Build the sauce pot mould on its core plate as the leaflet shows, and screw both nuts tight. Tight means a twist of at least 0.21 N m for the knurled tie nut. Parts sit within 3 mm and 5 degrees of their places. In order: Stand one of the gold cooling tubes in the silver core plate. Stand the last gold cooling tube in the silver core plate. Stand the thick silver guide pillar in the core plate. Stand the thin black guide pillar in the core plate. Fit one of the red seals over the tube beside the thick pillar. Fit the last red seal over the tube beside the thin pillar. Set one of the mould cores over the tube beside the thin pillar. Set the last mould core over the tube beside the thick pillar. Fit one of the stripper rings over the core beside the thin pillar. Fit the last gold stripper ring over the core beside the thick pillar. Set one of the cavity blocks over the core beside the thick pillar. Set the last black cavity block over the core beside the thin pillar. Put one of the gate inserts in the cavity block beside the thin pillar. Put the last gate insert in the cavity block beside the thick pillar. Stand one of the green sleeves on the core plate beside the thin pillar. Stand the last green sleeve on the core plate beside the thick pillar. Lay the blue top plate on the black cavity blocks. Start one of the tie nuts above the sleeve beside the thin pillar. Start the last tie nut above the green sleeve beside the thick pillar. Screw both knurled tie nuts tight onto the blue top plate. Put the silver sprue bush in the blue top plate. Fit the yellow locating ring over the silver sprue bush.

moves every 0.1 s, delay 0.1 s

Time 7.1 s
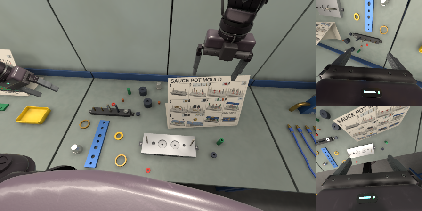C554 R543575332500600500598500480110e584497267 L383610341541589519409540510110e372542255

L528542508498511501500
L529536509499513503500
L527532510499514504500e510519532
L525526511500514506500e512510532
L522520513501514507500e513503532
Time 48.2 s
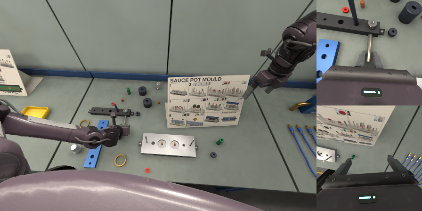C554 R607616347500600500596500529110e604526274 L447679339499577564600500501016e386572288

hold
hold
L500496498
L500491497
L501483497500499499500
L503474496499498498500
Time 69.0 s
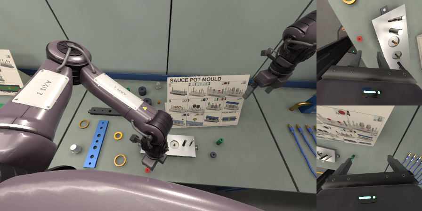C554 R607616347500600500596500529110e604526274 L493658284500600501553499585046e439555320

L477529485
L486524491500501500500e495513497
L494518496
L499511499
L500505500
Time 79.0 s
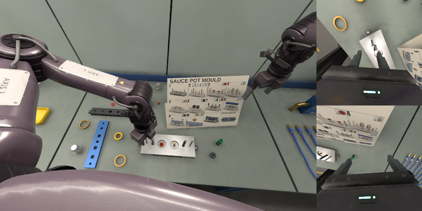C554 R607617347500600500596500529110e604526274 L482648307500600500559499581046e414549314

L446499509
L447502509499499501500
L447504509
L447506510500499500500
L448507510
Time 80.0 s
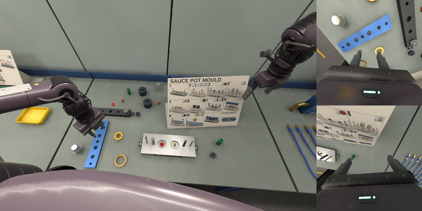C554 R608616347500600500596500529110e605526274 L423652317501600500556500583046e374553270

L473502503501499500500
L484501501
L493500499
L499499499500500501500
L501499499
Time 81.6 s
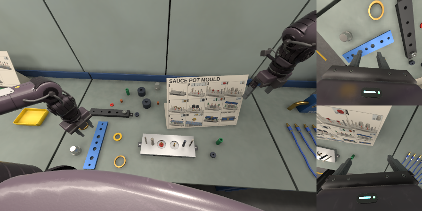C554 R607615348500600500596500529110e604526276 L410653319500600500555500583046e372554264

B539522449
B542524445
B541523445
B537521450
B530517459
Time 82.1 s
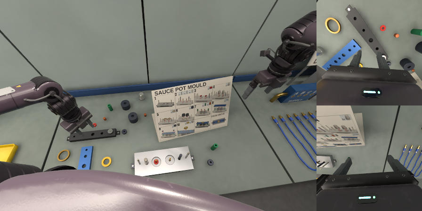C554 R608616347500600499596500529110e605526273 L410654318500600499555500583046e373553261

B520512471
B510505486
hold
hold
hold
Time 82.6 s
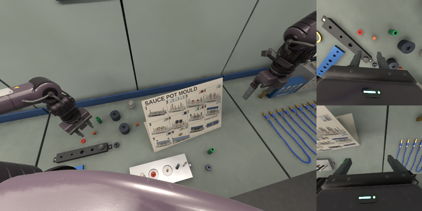C554 R608615346500600500596500529110e605525272 L410653317500600500555500583046e372554260

hold
hold
hold
hold
hold
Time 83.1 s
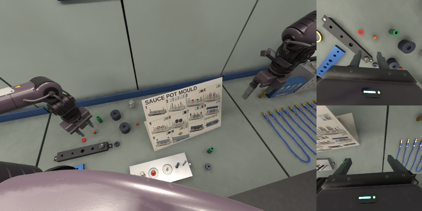C554 R608616347500600499596500529110e604526274 L410654318500600500555500583046e372554262

L493503496
L484510496
R500500499 L476518495
L471523495501499500500
L473526495
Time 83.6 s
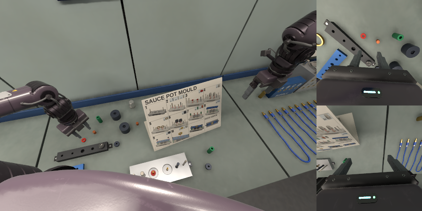C554 R607616347500600500596500529110e604526274 L403658317500600500555500583046e371554260

L480527495
L490521497
L497515498500499500500
L500508499
L501504498
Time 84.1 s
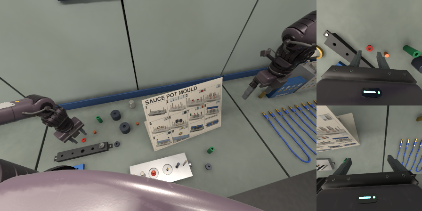C554 R608616347500600500596500529110e605526274 L394671316500600500554500584046e372554262

hold
L500499499
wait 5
L501499499
hold
hold
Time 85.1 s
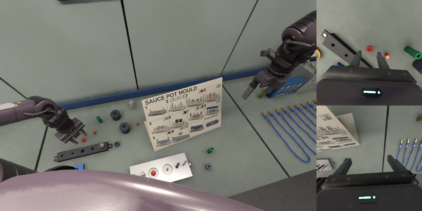C554 R607616347500600500596500529110e604526274 L394673316500600500554500584046e372554262

L500507500
L500514500
L500514500
L500511499
L501507499
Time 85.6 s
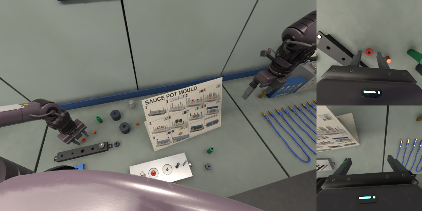C554 R607616347500600500596500529110e604526274 L394678316500600500554500584046e373555266

L500504498
hold
hold
L501499500
hold
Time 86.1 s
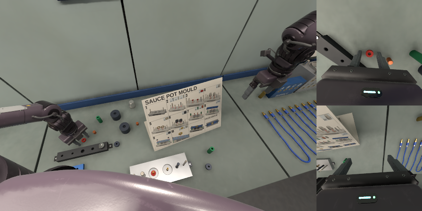C554 R607616347500600500596500529110e605526274 L394680316500600500554500584046e374556268

hold
hold
L501499498500500501475
hold
hold
L500499499
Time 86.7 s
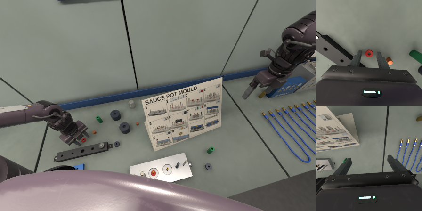C554 R607616347500600500596500529110e604526274 L394680316500600500554500584046e374556268

hold
hold
hold
hold
L502494499
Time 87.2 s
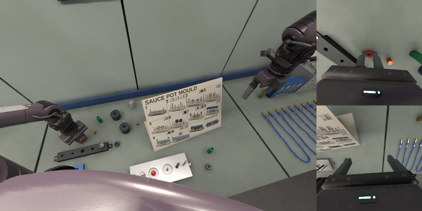C554 R607616347500600500596500529110e604526274 L394680316500600500554500584023e374556268

L505486498
L512478496
L523473493
L533471492
L541471491500499500500
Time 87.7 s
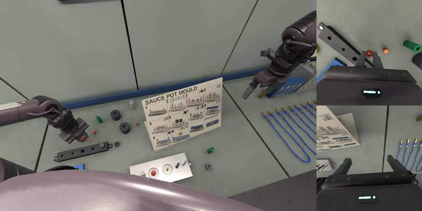C554 R607616347500600500596500529110e605526274 L402670314500600500554500584023e373554263

L545473490
L548477490
L549482488
L550485487500499500500
L551488485
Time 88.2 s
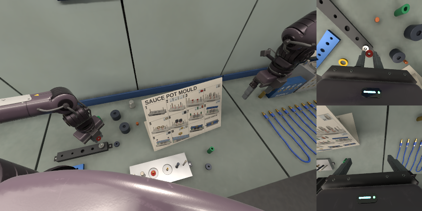C554 R607616347500600500596500529110e604526274 L427657309499600501553500585023e374554268

L551492484
L551495484499499500500
L551496483
L551498481500499499500
L550500481e546510543
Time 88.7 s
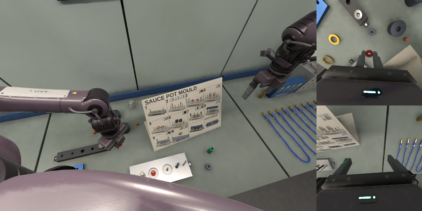C554 R607616347500600500596500529110e604526274 L456654301499600500552500586023e386557292

L550502480500499500500e554507544
L550503479e562502541
L549503478500499500500e564502533
L548504478e567500525
L548506477e566503517
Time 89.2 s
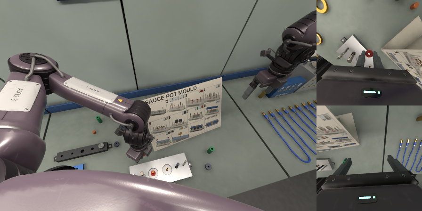C554 R607616347500600500596500529110e604526274 L484655290499600500550500587023e417560314

L548507476500499499500e567501509
L543507477e560499503
L536506481
L525508486
L511512493
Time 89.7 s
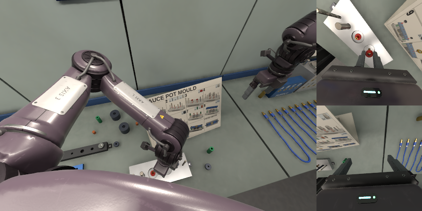C554 R607616347500600500596500529110e603526274 L507660280500600500549500587023e451562319

L502512498
L500508499
L499505499
L499503499
hold
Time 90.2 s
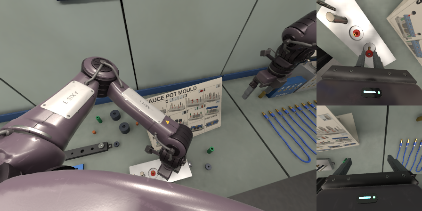C554 R607616347500600500596500529110e604526274 L509665279500600500549500587023e456566318

hold
hold
hold
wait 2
L497500499
hold
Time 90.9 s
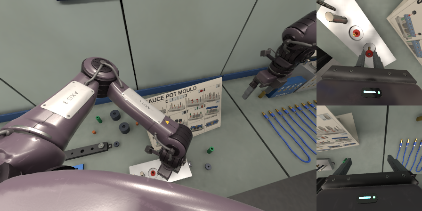C554 R607616347500600500596500529110e604526274 L509665279500600500549500587023e455566318

hold
hold
L499500500
L499501500
L499502500
L499504500
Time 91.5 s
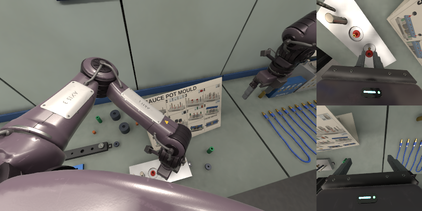C554 R607616347500600500596500529110e604526274 L509666279500600500549500587023e455566318

L499505499
L499505499
L499505499
L499505499
L499505499
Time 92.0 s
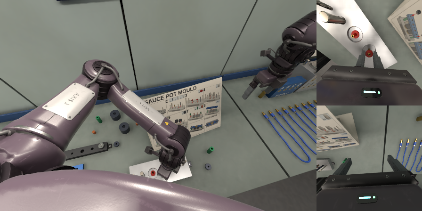C554 R607616347500600500596500529110e604526274 L509668279500600500549500587023e455568318

L498505499
L498505499
L499504499
L499504499
L499505499
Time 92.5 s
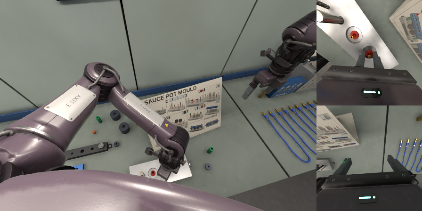C554 R607616347500600500596500529110e604526274 L509671279500600500549500587023e455570317

L499505500
L499505500
L499504499
L499499499
hold
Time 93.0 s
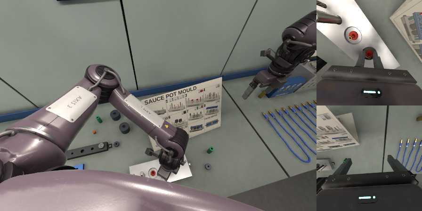C554 R607616347500600500596500529110e604526274 L509673279500600501549499587023e455571317

hold
hold
hold
hold
L499500499500500500540
L499500499500500500540
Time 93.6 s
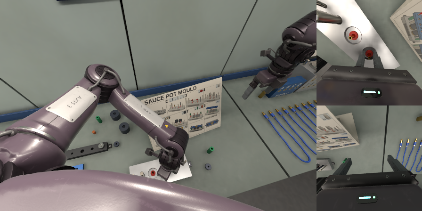C554 R607616347500600500596500529110e604526274 L509673279500600500549500587023e455571317

L499500499500500500540
L499499499500500500540
L499499499500500500540
L500501501501499500528
hold
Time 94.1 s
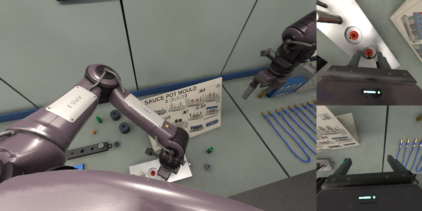C554 R607616347500600500596500529110e604526274 L509673279500600500549500587059e455571317

L498500499500500500500
L498499499
L498491499
L498482500
L490475503
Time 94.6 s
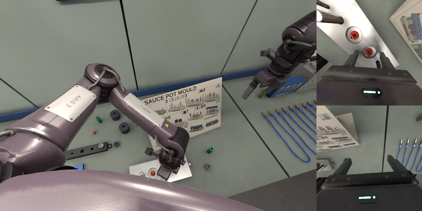C554 R607616347500600500596500529110e604526274 L509671279500600500549500587066e455570317

L479470507
L467472514
L459476520
L457481525e445474498
L458485528
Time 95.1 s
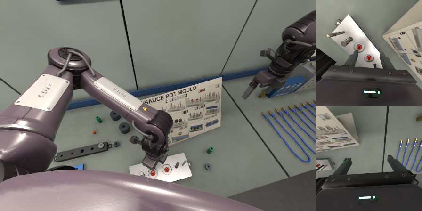C554 R607616347500600500596500529110e604526274 L493656287500600500549500587066e438559320

L460488531
L461490534
L463492537
L466495540
L469497543
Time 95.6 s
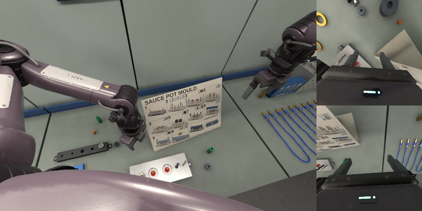C554 R607616347500600500596500529110e604526274 L472651306500600500549500587066e408550311

L472499545e483494488
L476501546e492495494
L480503548e498497499
L483505549e507501505
L486507549e514501510
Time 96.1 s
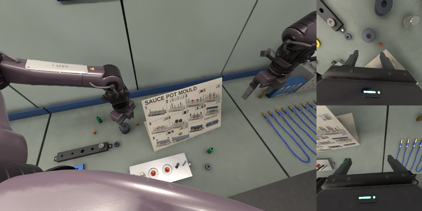C554 R607616347500600500596500529110e604526274 L458652332500600500549500587066e399547304

L490508550
L493509550
L496512550
L500512549
L502512542
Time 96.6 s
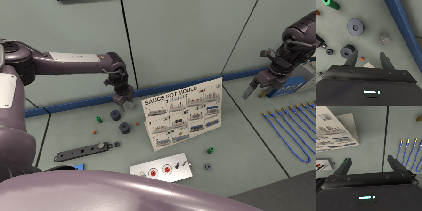C554 R607616347500600500596500529110e604526273 L453657361500600499549501587066e409549311

L503512534501499500500
L503511521
L502510510
L500507503
L499504499
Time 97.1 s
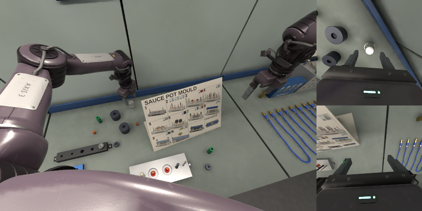C554 R607616346500600500596500529110e604526273 L454664375500600500548500588066e423556316

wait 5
L500499498
hold
L500499498
hold
hold
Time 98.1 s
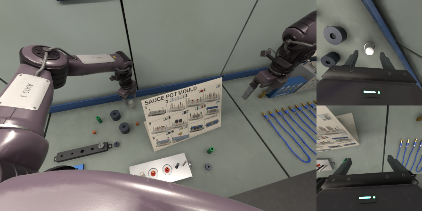C554 R607616347500600500596500529110e604526273 L454665375500600500548500588066e424557317

L499506498
L499514499
L499521499
L499523498
L500519498
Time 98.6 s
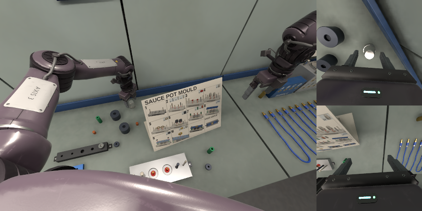C554 R607616347500600500596500529110e604526273 L454672375500600500548500588066e426561317

L500512498
L499506498
L499503498
hold
hold
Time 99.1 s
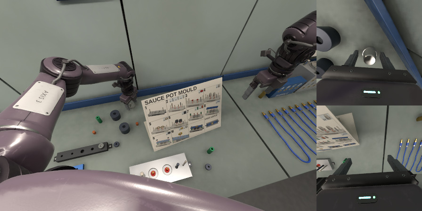C554 R607616347500600500596500529110e604526273 L454678375500600500548500588066e429565317

hold
L499500498500500500466
hold
hold
hold
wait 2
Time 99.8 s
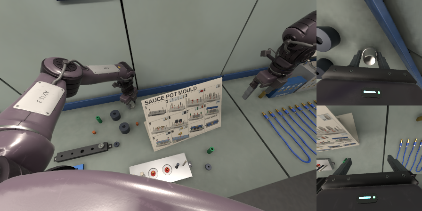C554 R607616347500600500596500529110e604526273 L454678375500600500548500588043e429566317

hold
hold
L499494498
L500485497e500488501
L500475490e489480501
L500468478
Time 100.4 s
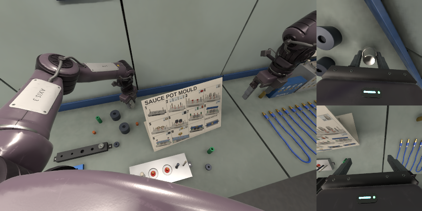C554 R607616346500600500596500529110e604526272 L454674374500600500548500588043e428563317

L500467466
L500470457
L500474453
L500477451
L503479450
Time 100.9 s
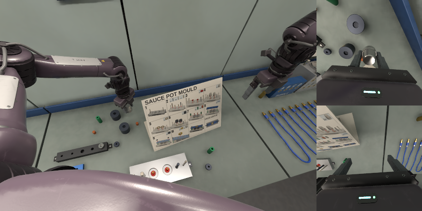C554 R607615347500600500596500529110e605526273 L455659353500600501548500588043e409551311

Re496502505 L505482449e482491488
L509484449e488494491
L513487448499501500500e494497495
L518490450e500499500
L523493452e509500507
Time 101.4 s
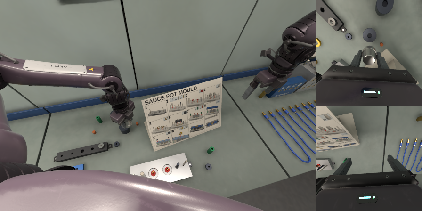C554 R607616347500600500596500529110e604526273 L460650326500600500549500587043e398547304

L529496455e519501514
L533499458
L536501461
L538503462
L540504464
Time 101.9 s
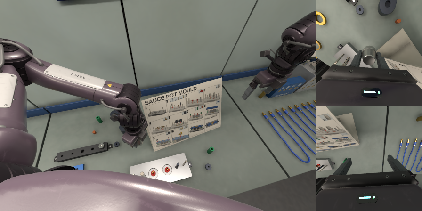C554 R607616347500600500596500529110e604526274 L478651303500600500549500587043e410550311

L540505465e554511517
L540507466e557512512
L541508468e557516506
L538507471e552514501
L532507475
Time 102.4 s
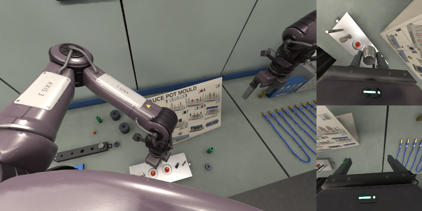C554 R607616347500600500596500529110e604526273 L501655285500600500549500587043e440557320

L521509483
L510511491
L502511497
L499508499
L498504499
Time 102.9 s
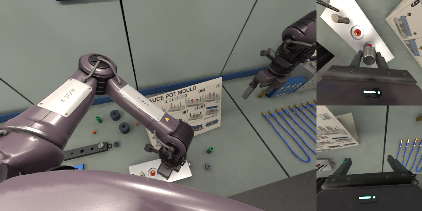C554 R607616347500600500596500529110e603526274 L509661279500600500549500587043e455564319

L499501499
hold
L499499499
hold
hold
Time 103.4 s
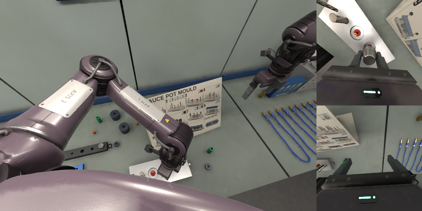C554 R607616347500600500596500529110e604526274 L509662279500600500549500587043e455565318

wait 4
L498498500
hold
hold
L499499499
hold
L499499499
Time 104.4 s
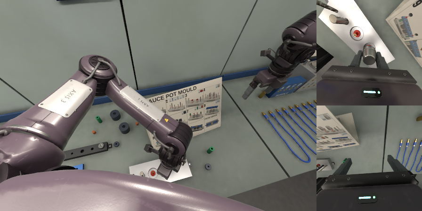C554 R607616347500600500596500529110e604526274 L509663279500600500549500587043e454565318

L499500499
L499502499
L499503499
L499503499
L499503499
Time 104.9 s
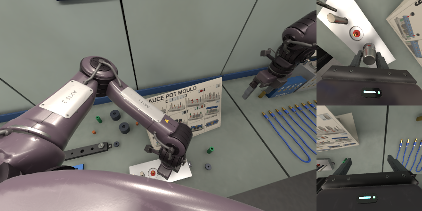C554 R607616347500600500596500529110e604526274 L509664279500600500549500587043e455566318

L498504499
L498504499
L499503499
L499503499
L499503499
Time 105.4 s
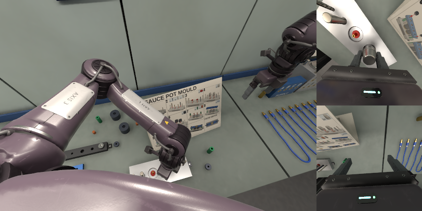C554 R607616347500600500596500529110e604526274 L509667279500600500549500587043e455567318

L499504499
L499504499
L499503499
L499503499
L499503499
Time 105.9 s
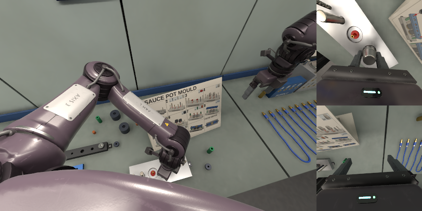C554 R607616347500600500596500529110e604526274 L509670279500600500549500587043e455569317

L499503499
L498504499
L498504499
L498503499
L499498499
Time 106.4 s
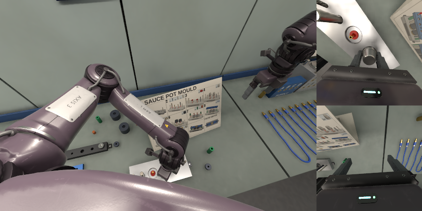C554 R607616347500600500596500529110e604526274 L509673279500600500549500587043e455571317

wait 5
L498498499500500500523
L498499499
hold
hold
hold
L499500500
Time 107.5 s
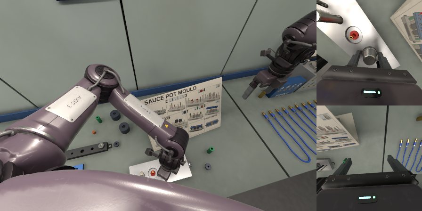C554 R607616347500600500596500529110e604526274 L509673279500600500549500587061e455571317

hold
L499494499
L499485499
L496476501
L492470502
